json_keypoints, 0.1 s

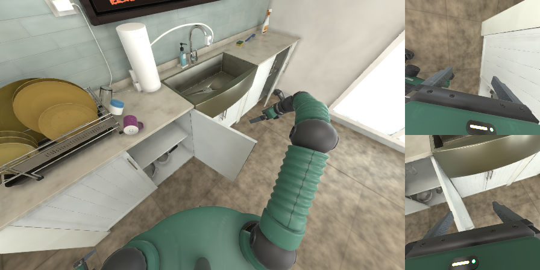R 636 -435 999, 50 24 -83, 50 -86 5, 110. L 77 486 722, 33 15 -93, 84 40 36, 110. Base. Head -9 53. Camera 105 -11 1586, 60 -9 -80, -15 -99 0
{"right": {"points": [575.8, -464.7, 1098.6, 603.2, -379.5, 995.6, 668.6, -491.4, 1002.1]}, "left": {"points": [37.1, 468.3, 834.3, 131.4, 511.7, 745.7, 21.6, 460.2, 698.9]}, "base": [0.0, 0.0, 0.000], "head": [-0.151, 0.920]}

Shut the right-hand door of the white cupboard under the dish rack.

{"right": {"points": [587.8, -493.0, 1048.5, 605.3, -404.3, 946.4, 683.0, -508.0, 952.0]}, "left": {"points": [36.9, 468.2, 834.3, 131.2, 511.8, 745.7, 21.4, 460.2, 699.0]}, "base": [0.0, -0.2, 0.000]}
